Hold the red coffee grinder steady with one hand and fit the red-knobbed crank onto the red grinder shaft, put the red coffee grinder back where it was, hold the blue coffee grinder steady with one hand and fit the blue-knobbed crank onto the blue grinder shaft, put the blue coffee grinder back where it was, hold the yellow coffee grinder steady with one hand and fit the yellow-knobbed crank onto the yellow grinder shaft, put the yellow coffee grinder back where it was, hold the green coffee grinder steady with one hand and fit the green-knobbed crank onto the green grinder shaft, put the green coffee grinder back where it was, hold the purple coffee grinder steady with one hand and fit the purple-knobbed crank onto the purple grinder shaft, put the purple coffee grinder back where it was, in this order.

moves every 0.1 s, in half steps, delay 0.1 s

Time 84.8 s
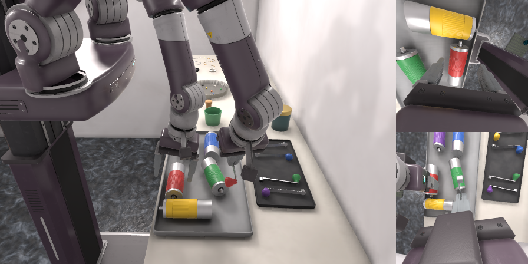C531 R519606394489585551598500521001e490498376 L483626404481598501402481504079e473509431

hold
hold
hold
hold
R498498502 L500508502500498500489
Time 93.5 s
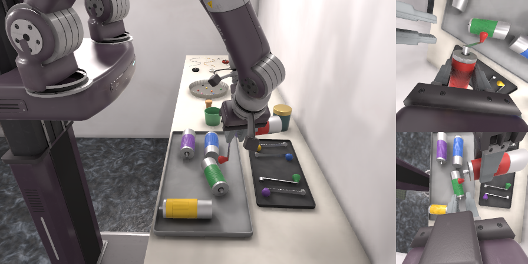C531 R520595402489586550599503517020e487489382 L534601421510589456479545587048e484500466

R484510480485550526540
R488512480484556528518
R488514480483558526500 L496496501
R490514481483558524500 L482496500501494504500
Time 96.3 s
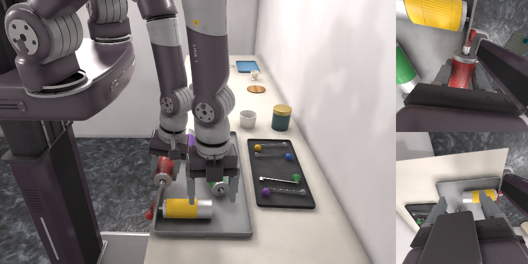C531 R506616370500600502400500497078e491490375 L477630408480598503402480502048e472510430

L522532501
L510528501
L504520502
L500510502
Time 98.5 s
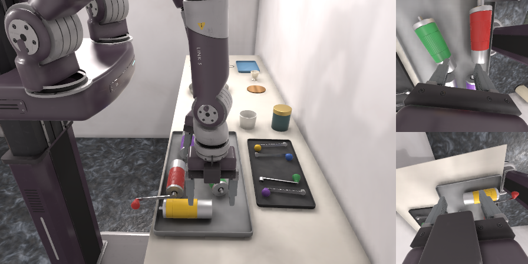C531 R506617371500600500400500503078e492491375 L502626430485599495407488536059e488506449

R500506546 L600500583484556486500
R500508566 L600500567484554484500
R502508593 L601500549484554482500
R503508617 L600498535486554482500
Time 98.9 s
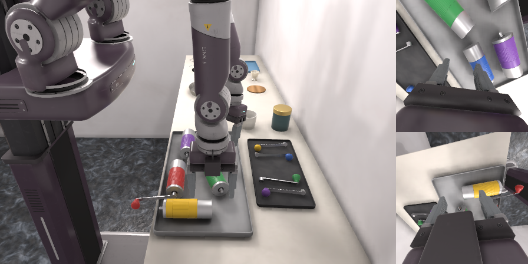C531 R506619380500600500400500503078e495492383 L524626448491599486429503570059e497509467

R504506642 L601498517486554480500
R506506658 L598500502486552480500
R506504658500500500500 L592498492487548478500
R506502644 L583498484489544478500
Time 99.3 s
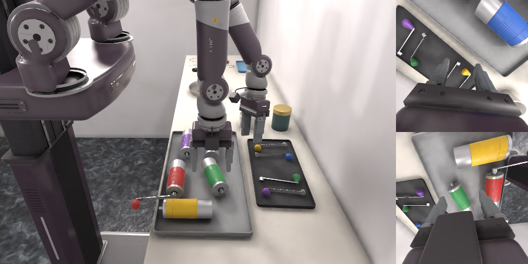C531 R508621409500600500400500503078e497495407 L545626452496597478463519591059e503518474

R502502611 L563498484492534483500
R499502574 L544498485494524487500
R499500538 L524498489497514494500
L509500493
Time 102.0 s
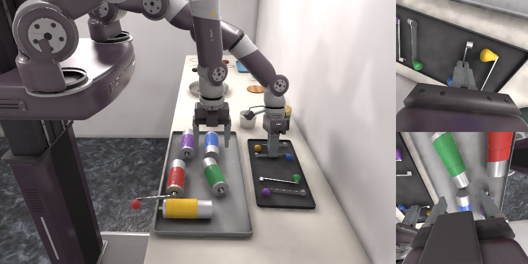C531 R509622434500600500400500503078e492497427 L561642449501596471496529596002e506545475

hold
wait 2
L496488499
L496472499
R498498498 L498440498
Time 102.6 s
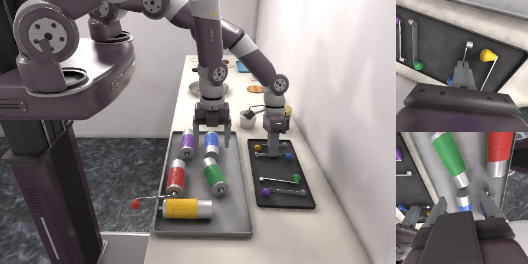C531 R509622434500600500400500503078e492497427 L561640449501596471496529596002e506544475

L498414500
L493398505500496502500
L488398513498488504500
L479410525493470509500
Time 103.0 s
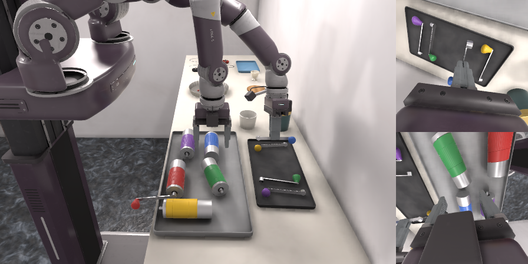C531 R509622434500600500400500503078e492497427 L561622449502595470493530595002e506527475

L468430542486454514500
R499500504 L459454555481440520500
R498500512 L451474564479432524500
R498504530 L451488566478430527500
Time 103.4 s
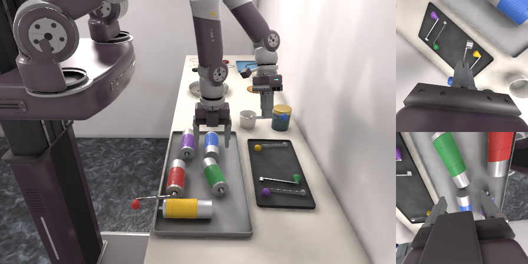C531 R509622435500600500400500503078e492497427 L554610459505592461456537582002e502509483

R499508552 L451494566476430529500
R501514575 L449496568476430531500
R501516587 L451494566474434533500
R500514579 L451494566473436535500
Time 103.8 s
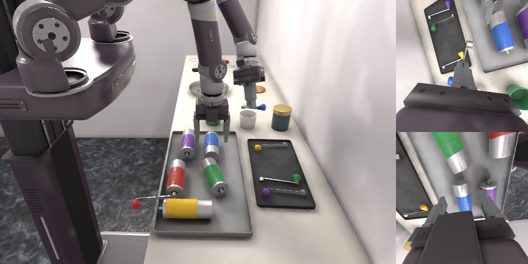C531 R510625448500600499400500503078e490501434 L544609474510585449415534540002e498504496

R499510558 L451496564473438537500
R500504534 L454496557475444537500
R500500516 L462496548478452533500
R499500506 L471496537485466526500
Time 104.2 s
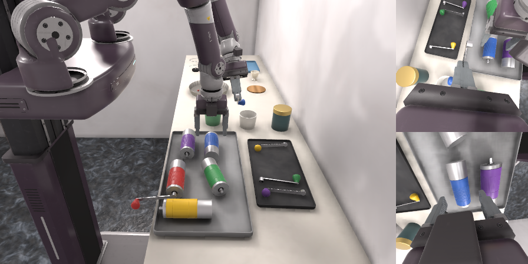C531 R510627459500600499400500503078e487506441 L534608488514577438401512493002e494503510

R498500500 L479498524490478517500
L489498511495488509500
hold
L498498500
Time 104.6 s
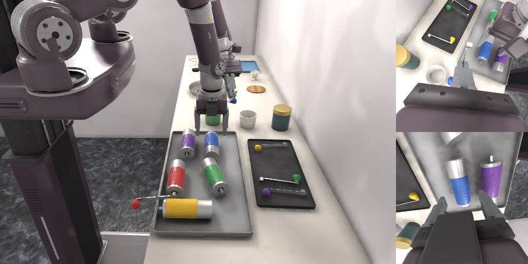C531 R510627460500600500400500503078e487506442 L531608492515574434402500478002e492504517

hold
hold
hold
R498498498506500503500
R498498498511502507500
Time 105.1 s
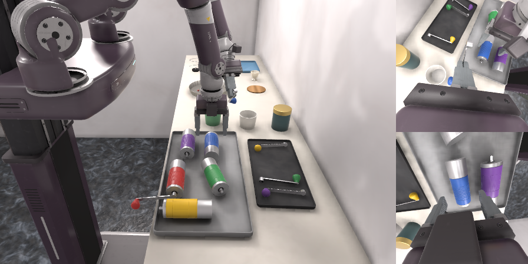C531 R510627460500600500400500503078e487506442 L531608493515574434402500478002e492504517

R498498498521504513500
R498498500530504516500
R500506500532502516500
R500516500530502516483
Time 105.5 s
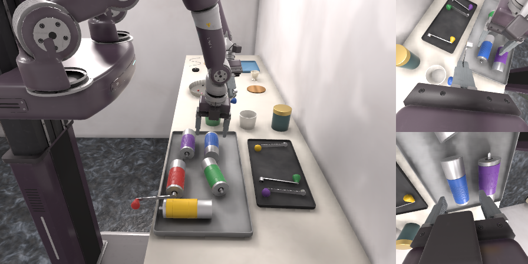C531 R510628460490598517401490504078e491507436 L531608492515574434402500478002e492504517

R500530500523502513500
R500542500515502508500
R498542500
R498534500
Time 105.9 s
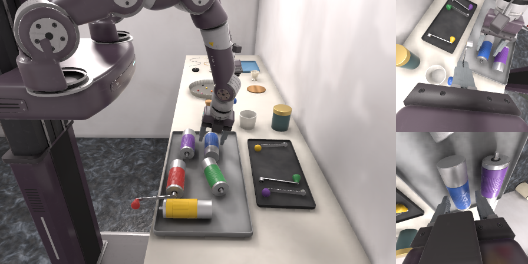C531 R510635460483594530402481504061e496515430 L531608492515574434402500478002e492504517

R498522498502500498500
R498514498502500498460
R498506498500500500460
R498500498500500500460
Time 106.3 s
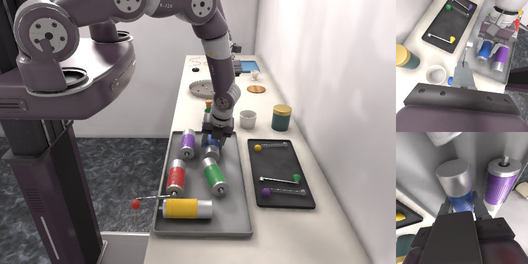C531 R510640460483593531402481503047e496521430 L531608492515574434402500478002e492504517

R498500498500500500490
R498500498500500498490
R498500498500500498490
hold
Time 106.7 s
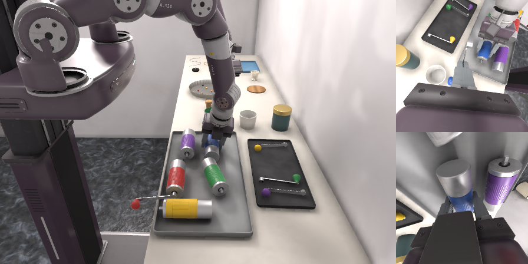C531 R510640460483593531402481503047e496521430 L531608493515574434402500478002e492504517

hold
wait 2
R498488498500500500500 L497496492506496503500
R498470498 L494494485511492507500
R498438498 L491490473520484515500
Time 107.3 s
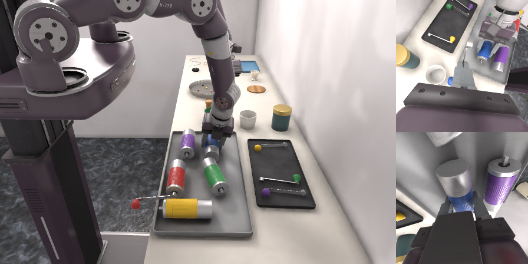C531 R510639460483593531402481503047e496521430 L531608492515575436403499477002e492503516

R499412496500504502500 L491486461532476520500
R499396492503514506500 L490482454539470523500
R502390486509526511500 L488482452541466523500
R507398477514544520500 L488482454542464521500
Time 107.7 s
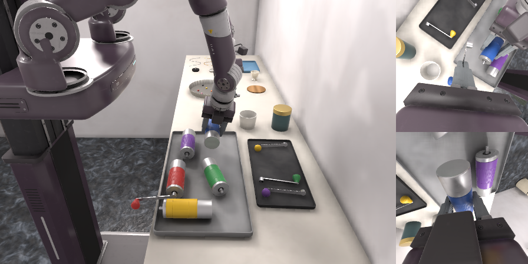C531 R510623459484593533402480508047e494505427 L529606485512589455409493460002e491492503

R512412469516558530500 L489482456540466517500
R514434466518562537500 L492484465533472510500
R514456466517562538500 L494488471523478507500
R512474471516552534500 L489492478514486504500
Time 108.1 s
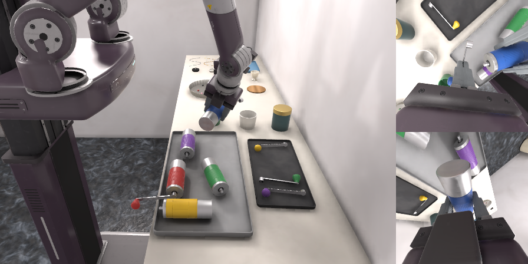C531 R513604453483585550418460541047e493493415 L527602476508598485422497438002e492483486

R507488479513538528500 L484496484506494501500
R504494486508524519500 L480498483502498500500
R501496492505512511500 L478498481
L480498485
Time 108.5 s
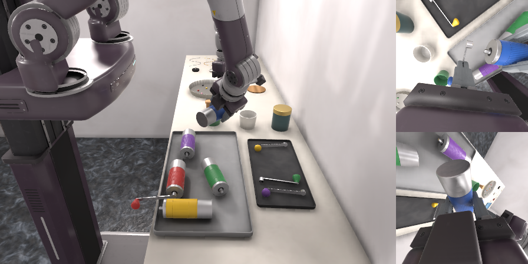C531 R515601448483576563444440558047e496494407 L525601471508599492426500433002e491481480

R498498500500502500500 L483498488
R498498500
L496498498
hold
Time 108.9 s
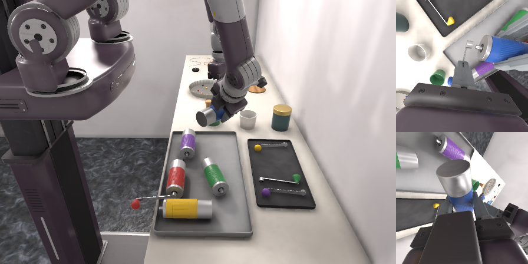C531 R515601448483575564447439558047e496494406 L522601469507599492426500433002e490480478

hold
hold
L496498499
hold
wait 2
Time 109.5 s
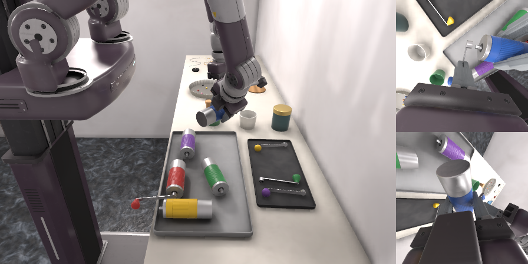C531 R515601448483575564447439558047e496494406 L522601469507599491426500433002e490480478

L496498499
L494500499
L490500497
L489498495
L489498493
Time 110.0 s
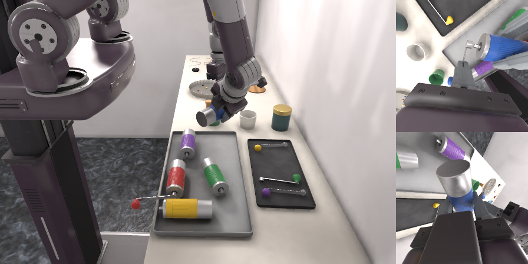C531 R515601448483575563447439558047e496494406 L521601468507599492426500433002e490480478

L489498491
L487498490
L489498493
L493498495
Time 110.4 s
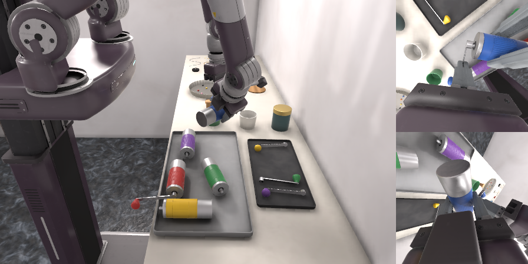C531 R515601448483575563447439558047e496494406 L519601466507599492426500432002e489479476

L494498497
hold
hold
L496498498500502500519
hold
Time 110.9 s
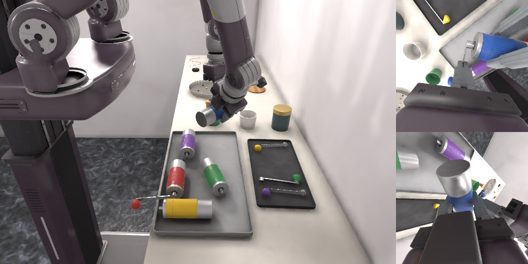C531 R515601448483575563447439558047e496494406 L518601466508599492427500432002e489479476

hold
L498498500500500500500
L498492500
L496482501
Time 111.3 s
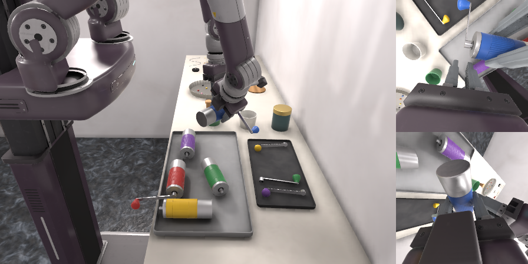C531 R515601448483575563447439558047e496494406 L518601466507599492426500432021e489479476

R500496500500498498500 L498468504
R503496504501494494500 L499452508
R513498512498486484500 L504448517500502500500
R526500519494472469500 L509460525500506500500
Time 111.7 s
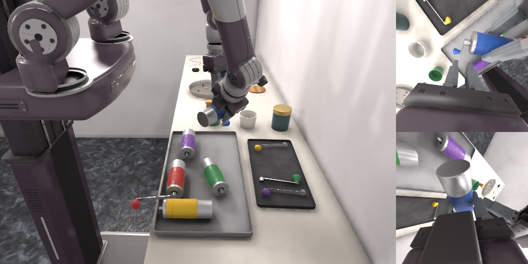C531 R516601449483576563443441556047e496494407 L518593467508599492426500432021e485474477

R539500529489460456500 L508476531502514500500
R546500536486450448500 L496494534504526501500
R550498537483442445500 L480508532504538499538
R552498537481440447500 L464516530504546499500
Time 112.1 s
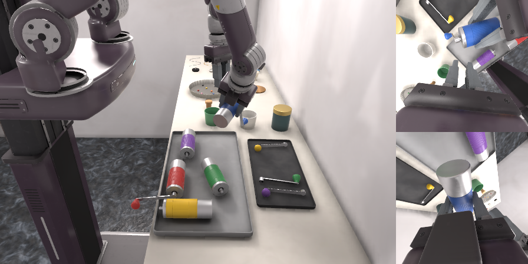C531 R525602455491585552412470536047e495494414 L519590474507599492417501444021e482471482

R548498534482444453500 L456520529506550499500
R543502530483448460500 L458520527506550497500
R535510525484458468500 L460520525504552499500
R526526517487468476500 L464520526504552499500
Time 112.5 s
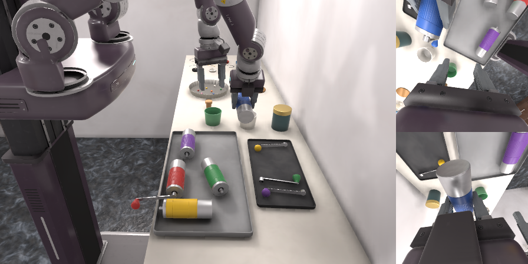C531 R536603462502593537400503497047e493496422 L510594480506600494402504479059e482472485

R517534512492478485500 L468520526504552499500
R507538505497488494500 L472520527504552499500
R498532498498496498500 L475520525504552499500
R491522495 L479522525506552499500
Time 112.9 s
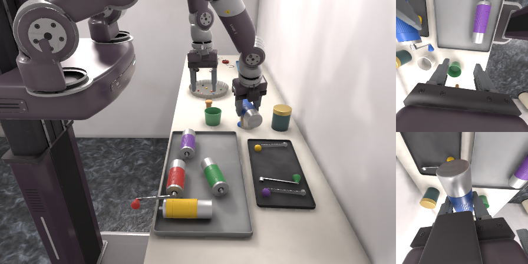C531 R539611465505594533402511483047e495503427 L504599486504600494402505518059e481474489

R480512495500500502500 L485520524506552501500
R467508492499500508500 L491520525504550501500
R453506488498500512500 L495520526504550501500
R439508486498500514500 L499520524504552499500
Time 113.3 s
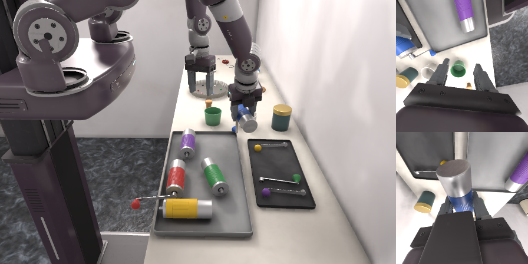C531 R534614464502595532402508483047e495505427 L502604492503600496416504554059e482479492

R433516487496500516500 L505520525504552499500
R433522487496500518500 L509520525504552501500
R437530488496500518500 L513522524502550500500
R441536488496500518500 L517522524502550500500
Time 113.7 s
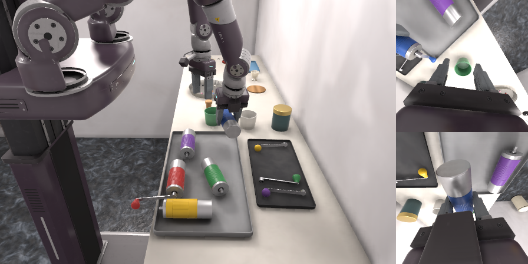C531 R521618462491595530402496483047e494504428 L504609498501600498444503582059e484483496

R449542489498500518500 L519520525504552501500
R457548490498500518500 L521518523504552501500
R467552492498500514500 L522518521502546500500
R480550495 L520514519502538500500
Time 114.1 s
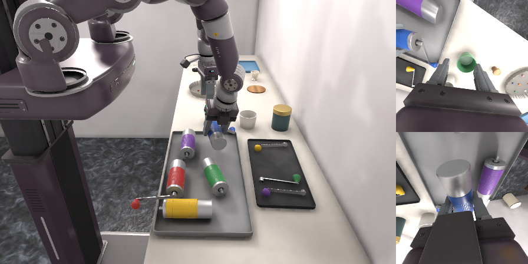C531 R511629460478594528403483483047e495511429 L509613503500600499479501598059e488489499

R490542497 L514510514502530500500
R494532497500500500500 L507506507502518498500
R496522498 L502502502502508498500
R498514498 L500498500500504500500
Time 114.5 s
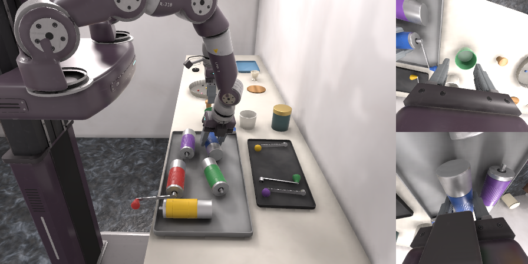C531 R509638460476593527403481483047e496520430 L512616506500600500498500600059e490492501

R498506498500500500523
hold
R498500498
hold
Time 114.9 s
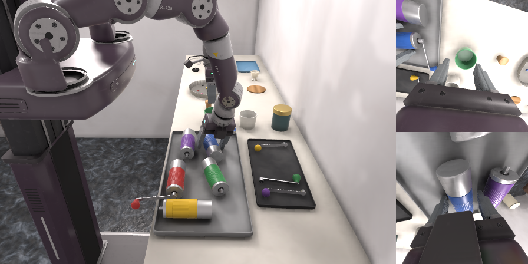C531 R509640460476593527403481483070e496523430 L512616506500600500499500600059e491492501

R498498498
hold
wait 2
R498486498 L508500501
R498470498 L524504503496500499500
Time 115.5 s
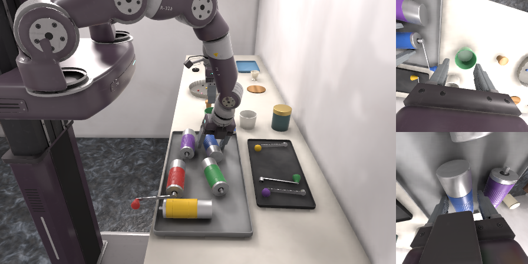C531 R509640460476593527403481483070e496523430 L512616506500600500499500600059e491492501

R495452491500498498500 L546508506492500499500
R494442483500492498500 L566512504490500499500
R487452458501478496500 L579514494488500498500
R479470427501462492509 L587514481486500498500
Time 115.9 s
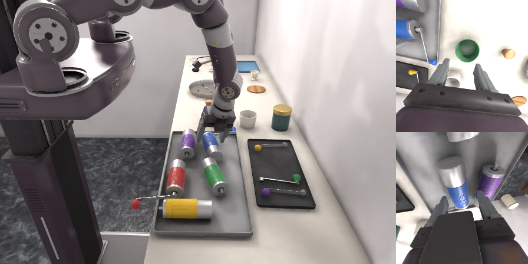C531 R508631458477594527404482481070e495514429 L522618507500600495499505600059e494497503

R471486397503448490500 L588514457484500498500
R465496377503438490500 L587516432484500498500
R462500368503432492500 L587516406486500498500
R462500368503430492500 L585514386486500498500
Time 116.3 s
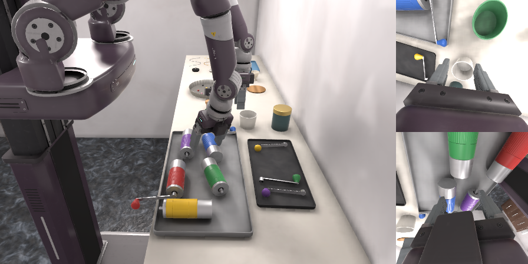C531 R503627438475595521415490448079e496506418 L541622499499599484499516599059e501508501

R462500368503430494500 L579514373486500498500
R462500370503432494500 L569512374486500496500
R464500372502432496500 L552510396488498496500
R463500378502434498500 L536506424492498497500
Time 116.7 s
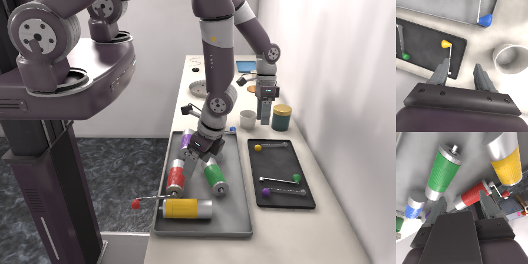C531 R496627410472595512452497413079e497503402 L558625474499597475499525597059e508522488

R469500397502444500500 L520502456
R474500420502458502500 L506500483
R483500447500472502500 L501498496
R491498473498484502500 L500498500498500500500
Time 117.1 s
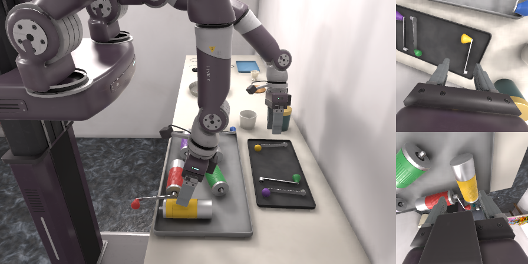C531 R489627388470595504490501400079e497503387 L564627463500596472499528596059e509529483

R495498489
R498500498498498500500 L498498502
hold
R498498500
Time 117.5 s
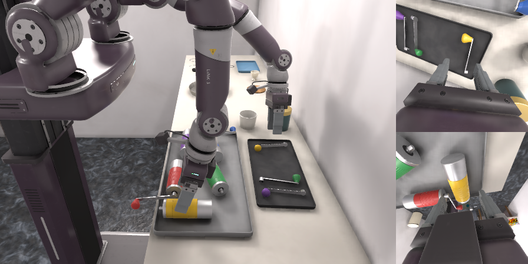C531 R488627384469595501497501400079e496503385 L564626463500596471499529596059e509529483

hold
hold
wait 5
R499510504500500500489 L498510502500500500460
R499524506 L498524502500500498460
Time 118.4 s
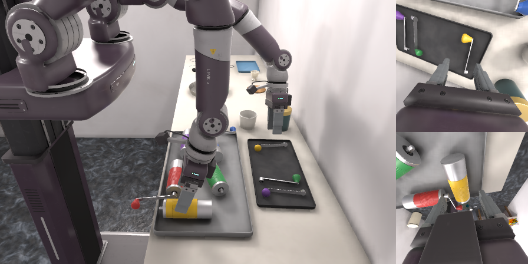C531 R488627384469595501498500400079e496503385 L564626463500596471499529596059e509529483

R499540506 L498542502500502498460
R499548504 L498550500500502500489
R500546502 L498548500
R498536500 L498538500
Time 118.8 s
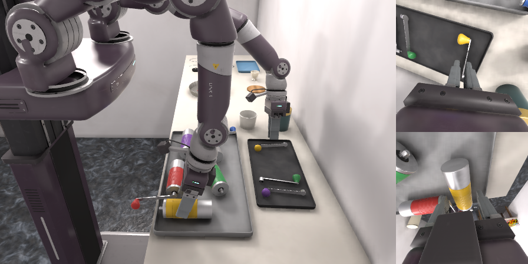C531 R489635385469595501498500400068e499511386 L564635463500596471500529596014e509538483

R498524500 L498526502
R498514500 L496514501
hold
L498500500
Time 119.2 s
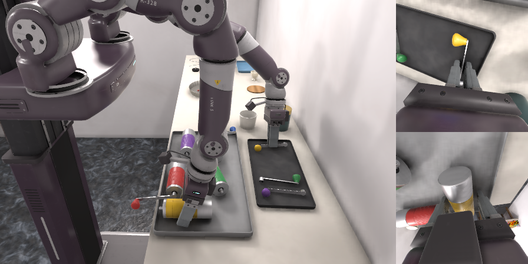C531 R489641385469595501497500400068e500517386 L564641463500596471500529596014e508545484

hold
R498498502500500500460 L498498500500500500486
R500500502500500500460 L498500500
R500500500500500500460
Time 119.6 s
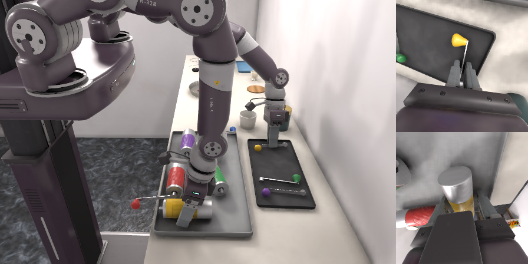C531 R488641385469595501497500400056e500517386 L564641463500596471500529596009e508546484

R500500500500500500490
R498500500500500500490
R498500500500500500490
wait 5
L498486500
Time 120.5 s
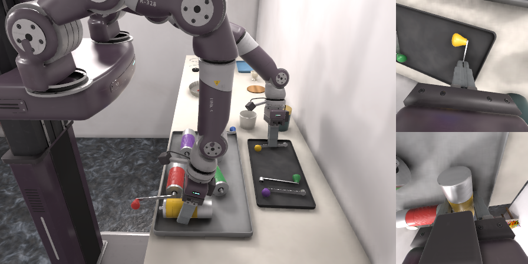C531 R488641385469595501497500400050e500517386 L564641463500596471499529596002e508546484

L498470500
L498440500
L496414499
R498496500 L488396498500506498500
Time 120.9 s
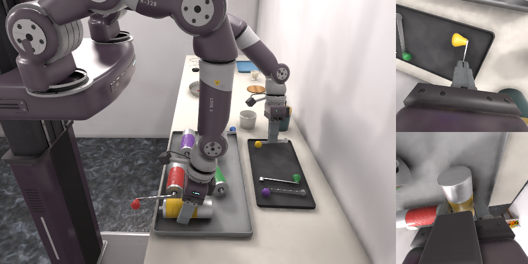C531 R488641385469595501497500400050e500517386 L564635463500596471500529596002e509538483

R498490500 L475390493501516496500
R498466500 L450392484503532492500
R498440502 L424402476505550489500
R501414504502500498500 L403422468506564487500
